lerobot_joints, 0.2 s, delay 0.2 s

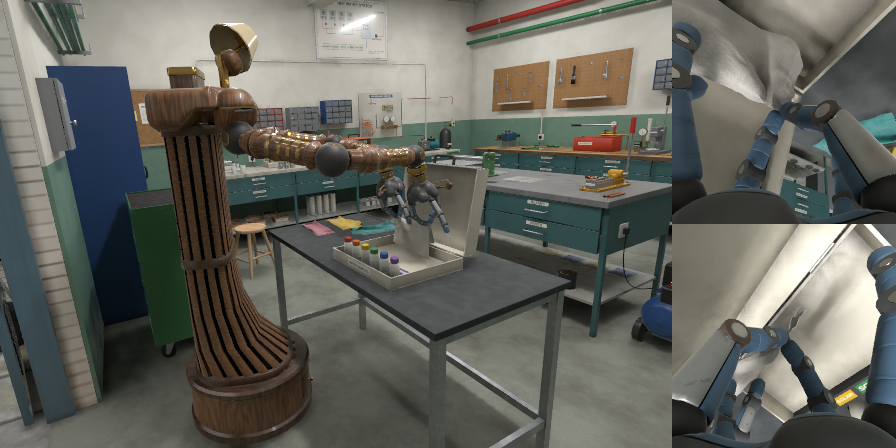R joints 53 81 -93 90 76 -73 -153, 806 -321 164, 25 9 -97, -94 -21 -26, 0, tips 0 -8 174, 116 0 177, -3 11 174, -115 0 177. L joints 6 80 -91 82 65 -89 86, 735 -122 158, 25 10 -96, -96 -14 -26, 0, tips 0 8 178, 116 0 177, 2 -11 182, -115 0 177. Torso joints 363. Base. Camera 203 -1811 590, 14 96 -26, 99 -16 -5
{"right_j1.pos": 52.6, "right_j2.pos": 81.1, "right_j3.pos": -93.0, "right_j4.pos": 90.4, "right_j5.pos": 75.7, "right_j6.pos": -72.5, "right_j7.pos": -153.5, "right_grip.pos": 0, "right_thumb_x.pos": 0.0, "right_thumb_y.pos": -7.7, "right_thumb_z.pos": 174.2, "right_index_x.pos": 115.9, "right_index_y.pos": -0.1, "right_index_z.pos": 177.0, "right_middle_x.pos": -2.6, "right_middle_y.pos": 10.8, "right_middle_z.pos": 173.6, "right_ring_x.pos": -115.5, "right_ring_y.pos": 0.2, "right_ring_z.pos": 176.9, "left_j1.pos": 5.7, "left_j2.pos": 79.8, "left_j3.pos": -91.2, "left_j4.pos": 81.8, "left_j5.pos": 64.6, "left_j6.pos": -89.4, "left_j7.pos": 85.6, "left_grip.pos": 0, "left_thumb_x.pos": 0.0, "left_thumb_y.pos": 7.7, "left_thumb_z.pos": 177.9, "left_index_x.pos": 115.8, "left_index_y.pos": 0.4, "left_index_z.pos": 177.0, "left_middle_x.pos": 2.3, "left_middle_y.pos": -10.5, "left_middle_z.pos": 181.8, "left_ring_x.pos": -115.4, "left_ring_y.pos": 0.0, "left_ring_z.pos": 176.9, "t1.pos": 362.8, "forward.pos": 0.0, "left.pos": 0.0, "turn_left.pos": 0.0}

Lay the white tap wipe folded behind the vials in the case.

{"right_j1.pos": 52.5, "right_j2.pos": 79.8, "right_j3.pos": -93.9, "right_j4.pos": 89.9, "right_j5.pos": 74.5, "right_j6.pos": -71.7, "right_j7.pos": -153.7, "right_grip.pos": 0, "right_thumb_x.pos": 0.0, "right_thumb_y.pos": 2.9, "right_thumb_z.pos": 167.2, "right_index_x.pos": 116.5, "right_index_y.pos": -0.1, "right_index_z.pos": 176.3, "right_middle_x.pos": -0.2, "right_middle_y.pos": -7.1, "right_middle_z.pos": 161.6, "right_ring_x.pos": -116.1, "right_ring_y.pos": 0.2, "right_ring_z.pos": 176.7, "left_j1.pos": 5.8, "left_j2.pos": 78.7, "left_j3.pos": -91.4, "left_j4.pos": 81.6, "left_j5.pos": 63.6, "left_j6.pos": -88.6, "left_j7.pos": 85.8, "left_grip.pos": 0, "left_thumb_x.pos": 0.0, "left_thumb_y.pos": -11.3, "left_thumb_z.pos": 165.1, "left_index_x.pos": 116.4, "left_index_y.pos": 0.4, "left_index_z.pos": 176.3, "left_middle_x.pos": -0.1, "left_middle_y.pos": 25.4, "left_middle_z.pos": 155.8, "left_ring_x.pos": -115.3, "left_ring_y.pos": 0.0, "left_ring_z.pos": 177.0, "t1.pos": 362.8, "forward.pos": 0.0, "left.pos": -0.1, "turn_left.pos": 0.0}
